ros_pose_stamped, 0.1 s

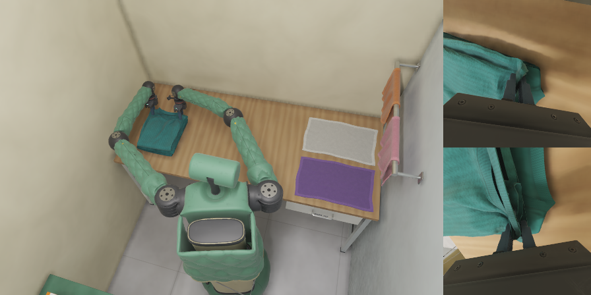R 867 308 886, -29 8 -95, 92 -24 -30, 17. L 920 515 887, -29 8 -95, 92 -24 -30, 8. Base. Camera -565 -146 2698, 54 8 -84, -1 -100 -10
right_pose: {position: {x: 0.8669, y: 0.3083, z: 0.8860}, orientation: {x: -0.781, y: -0.606, z: 0.091, w: 0.121}}
right_gripper: {position: 0.0174}
left_pose: {position: {x: 0.9204, y: 0.5147, z: 0.8866}, orientation: {x: -0.781, y: -0.606, z: 0.092, w: 0.120}}
left_gripper: {position: 0.0078}
base: {forward: 0.0000, left: 0.0000, turn_left: 0.000}

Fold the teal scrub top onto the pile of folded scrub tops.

right_pose: {position: {x: 0.8687, y: 0.3055, z: 0.8841}, orientation: {x: -0.784, y: -0.604, z: 0.085, w: 0.111}}
right_gripper: {position: 0.0443}
left_pose: {position: {x: 0.9230, y: 0.5141, z: 0.8844}, orientation: {x: -0.783, y: -0.607, z: 0.085, w: 0.110}}
left_gripper: {position: 0.0228}
base: {forward: -0.0001, left: 0.0001, turn_left: 0.000}
